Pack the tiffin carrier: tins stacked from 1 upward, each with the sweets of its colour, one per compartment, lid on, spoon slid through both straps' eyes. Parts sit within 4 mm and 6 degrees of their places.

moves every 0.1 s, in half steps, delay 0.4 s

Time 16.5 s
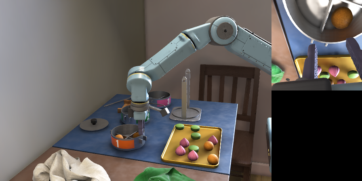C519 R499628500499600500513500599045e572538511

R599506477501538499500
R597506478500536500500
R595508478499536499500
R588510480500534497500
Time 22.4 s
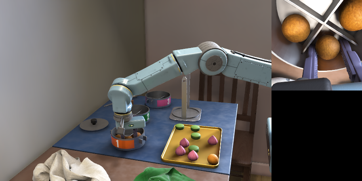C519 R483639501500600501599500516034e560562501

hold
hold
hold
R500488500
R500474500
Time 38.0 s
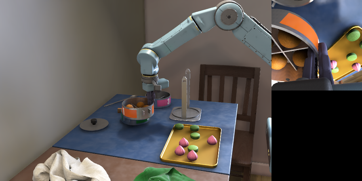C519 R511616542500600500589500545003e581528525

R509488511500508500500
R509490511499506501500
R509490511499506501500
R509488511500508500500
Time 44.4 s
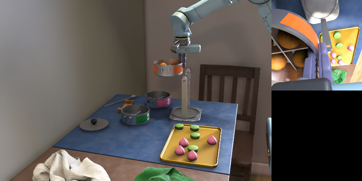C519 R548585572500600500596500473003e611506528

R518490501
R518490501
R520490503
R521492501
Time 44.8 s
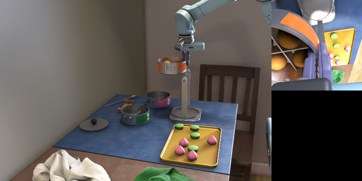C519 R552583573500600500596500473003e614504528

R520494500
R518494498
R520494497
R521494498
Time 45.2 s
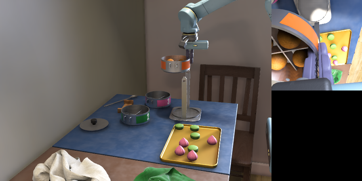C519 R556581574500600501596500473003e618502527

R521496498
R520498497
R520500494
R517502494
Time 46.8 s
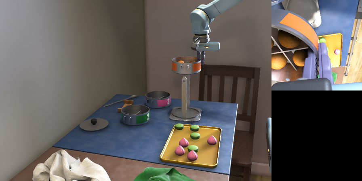C519 R568584572500600501596501473003e626499525

R501520499
R500520500
R500518500
R500520500
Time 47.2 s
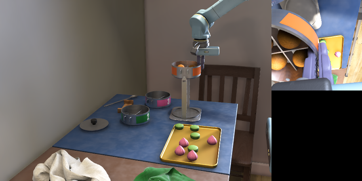C519 R567589572500600501596501473003e624500526

R500520500
R500518500
R500520500
R500520500
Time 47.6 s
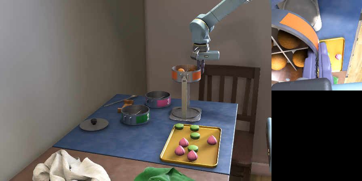C519 R568594572500600501596501473003e621501526

R500520500
R500518500
R500518500
R500520500
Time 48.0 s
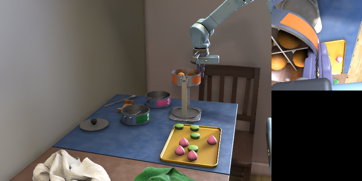C519 R568598572500600501596501473003e619502527

R500520500
R500518500
R500518500
R500520500
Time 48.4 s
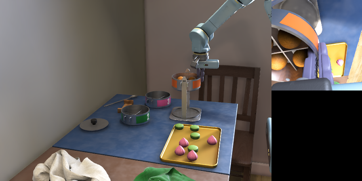C519 R568603572500600501596501473003e617503528

R500520500
R500518500
R500520500
R500520500
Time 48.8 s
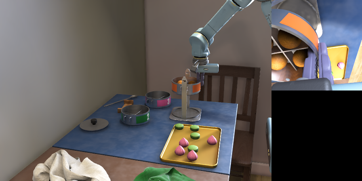C519 R568608572499600501596501473003e614504530

R500518500
R500518500
R500520500
R500520500
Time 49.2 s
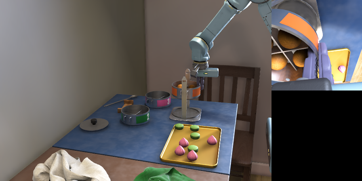C519 R568613572500600501596501473003e611506531

R500518500
R500518500
R500520500
R499520499
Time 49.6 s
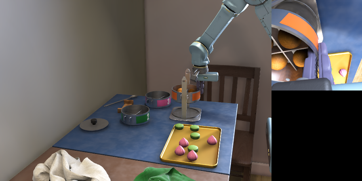C519 R567618572500600501596501474003e609508533

R500518500
R500520500
R500520500
R500518500
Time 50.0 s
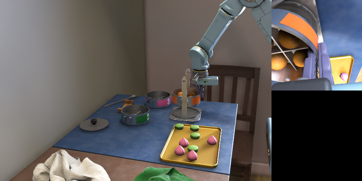C519 R567622572500600501596501473003e606510534

R500518500
R500520500
R500520500
R500518500
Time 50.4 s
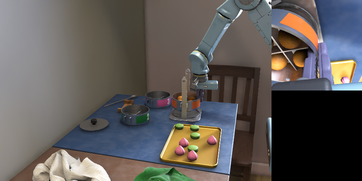C519 R567627572500600501596501473003e603512536

R499516501
R500510500
R500506500501500501510
R500502500500500500506
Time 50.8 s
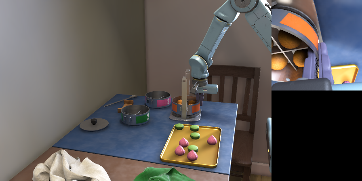C519 R567632572500600501596501473003e600514538

R500502500500500500500
R500500500
hold
hold
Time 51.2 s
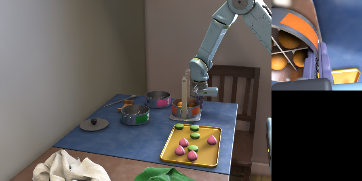C519 R567635572499600501596501473005e599515539

hold
hold
hold
hold
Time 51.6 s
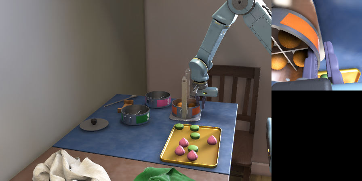C519 R567635572499600501596501473012e599516539

R499492501
R497480500
R496466501
R497460494
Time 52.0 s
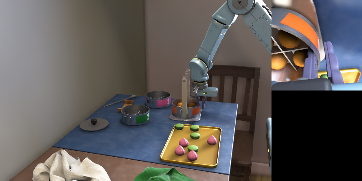C519 R567635572499600501596501473012e599516539

R511474463500504500500
R524490428501508499536
R516504409501510499500
R498512405501510499500
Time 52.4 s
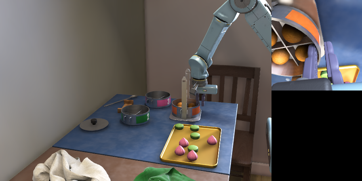C519 R567630572499600501596501473012e601514537

R474516410501510499500
R453516417501510499500
R435516433501510499500
R429516450500510500500
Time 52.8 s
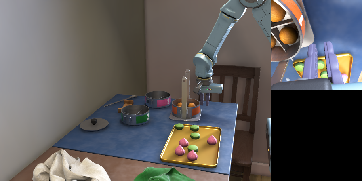C519 R570627559500600502595501469012e604509528

R439512471500508500500
R459506485
R479502493
hold
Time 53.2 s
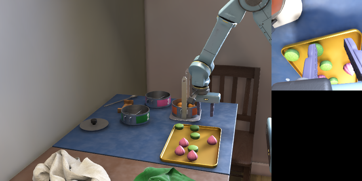C519 R562630542501600503593501462042e598512515

hold
hold
R497512503
R496526504500502500500
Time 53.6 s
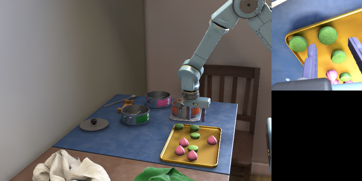C519 R550633536501600503591500458048e592516511

R497536503
R501536501
R506528500
R507516496
hold
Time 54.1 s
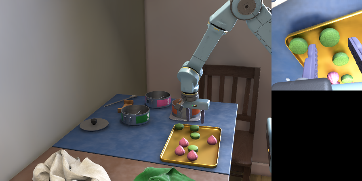C519 R550635537501600503591500458048e590518512

R503502500
hold
R500500500500500500489
hold
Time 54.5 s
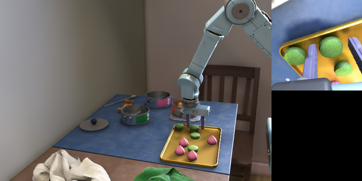C519 R551641537501600503590500457048e587521513

hold
hold
hold
hold
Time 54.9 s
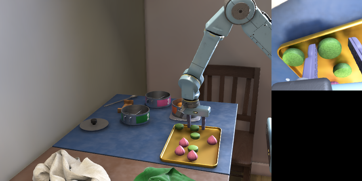C519 R551642536501600503590500457048e587521513

R500480500
R497462503500502500500
R475460520500512500500e511488503
R448472538500526500500e490508510
R434480550500534500500
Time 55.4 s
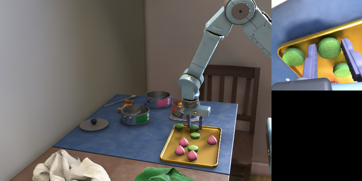C519 R551641536501600503590500457037e587521513

R430480551500536500500
R428484553500536500500
R431486553500534500500
R430486554501536501500
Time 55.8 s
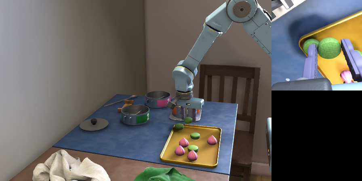C519 R544634542501600503584500446037e588519513

R430486554501536501500
R430488551500534500500
R428490553500534500500
R430492551500534503500
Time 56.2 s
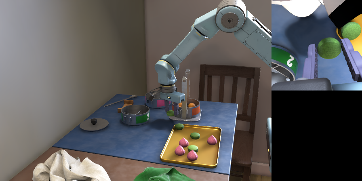C519 R528630554503600502566500425037e580527516

R435494548500532503500
R451500538500524500500
R466504526500516500500
R483502511501508501500
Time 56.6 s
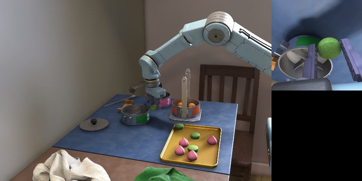C519 R514627564503600502546500411037e571539521

hold
hold
hold
R500510500
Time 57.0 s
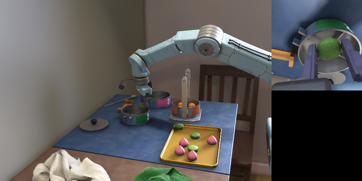C519 R503627573503600501527500404037e565551528

R500522500
R501542501
R501556501
R500552500
R500534500
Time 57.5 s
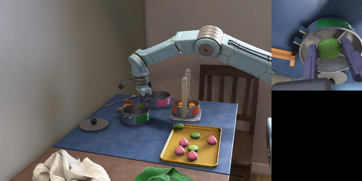C519 R502628573503600502527501404037e565552528

R500518500
R500508500500500500503
hold
hold
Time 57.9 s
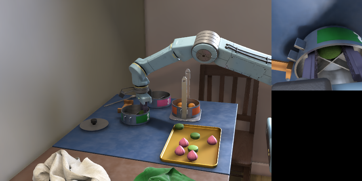C519 R503638573503600502527501404037e563557528

hold
hold
hold
R500486500
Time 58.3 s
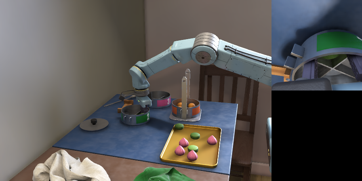C519 R503641573503600502527501404040e562558528

R500472500
R500452500
R503442497500498500500
R525456474500486503500
R551478449499472504503
R565492432497466503500
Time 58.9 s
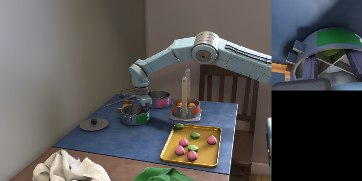C519 R503638573503600502527501404040e563557528

R567500432497464503500
R569504430496464504500
R570506429496464504500
R567510432497464503500
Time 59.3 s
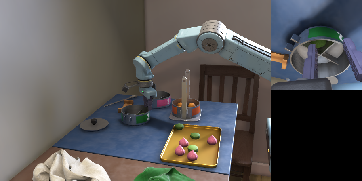C519 R507629570501600502534501406040e568544523

R566512433497466503500
R551512449497474503500
R531512469496482501500
R514508486
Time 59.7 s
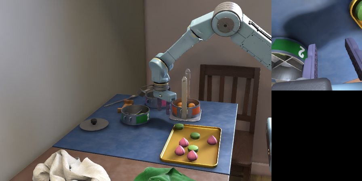C519 R523629552497600499561501421043e579529516

R506502497
hold
R500500500
R500502500
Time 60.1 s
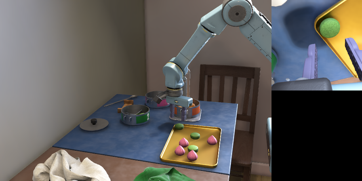C519 R534632541495600496577501436043e585522515

R499512501
R496524504500498500500
R496534501
R499536499
R501530499
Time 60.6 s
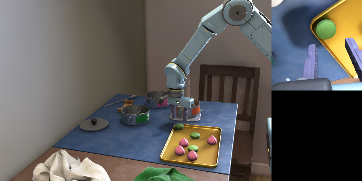C519 R535632540496600496577501436043e585522515

R504518499
R504508499
hold
hold
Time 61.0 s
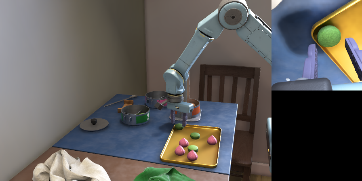C519 R534639540496600496578501437043e582526516

R500506500500500500494
hold
hold
hold
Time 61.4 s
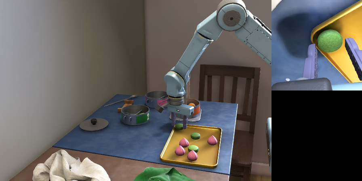C519 R535641540495600496578501437043e581526516

hold
hold
R500504500500500500504
R500500500
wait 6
